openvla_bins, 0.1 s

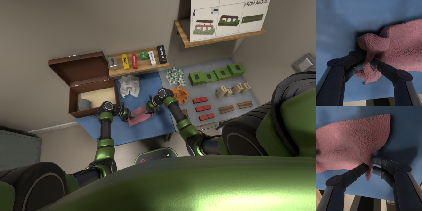R -51 53 954, -13 45 88, 93 -25 26, 3, tips 0 -9 141, 12 12 146, -12 11 145. L -213 98 962, 10 39 91, 98 -18 -3, 2, tips 0 9 142, 12 -10 145, -12 -10 145. Base. Camera 939, 0 -41 -91

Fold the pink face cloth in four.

128 129 128 128 128 129 0 128 128 128 128 128 128 128 128 128 128 128 128 128 128 128 0 128 128 128 128 128 128 128 128 128 128 128 128
